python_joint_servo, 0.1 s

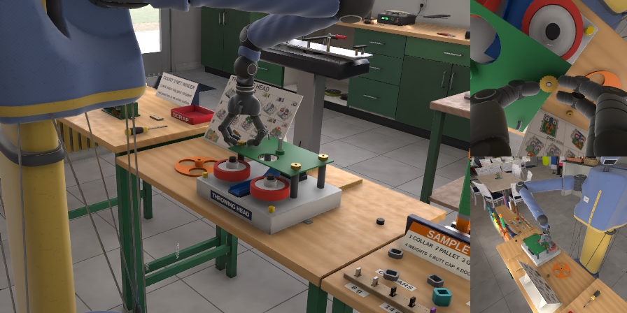R joints 88 35 -116 126 -69 -17 55, 531 -135 918, 0 0 -100, -54 84 0, 28, tips 0 -26 158, 15 24 160, -15 24 160. Torso joints 859. Base. Camera -515 -1518 1548, 55 75 -36, 81 -58 3
arm.servo_j([1.542, 0.612, -2.020, 2.201, -1.197, -0.293, 0.964])
arm.gripper.move(0.028)
arm.move_thumb(0.000, -0.026, 0.158)
arm.move_index(0.015, 0.024, 0.160)
arm.move_middle(-0.015, 0.024, 0.160)
torso.move(0.859)
base.move(0.000, 0.000, 0.000)

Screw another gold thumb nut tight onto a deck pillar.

arm.servo_j([1.563, 0.594, -2.040, 2.210, -1.182, -0.283, 0.541])
arm.move_middle(-0.015, 0.025, 0.160)
torso.move(0.855)
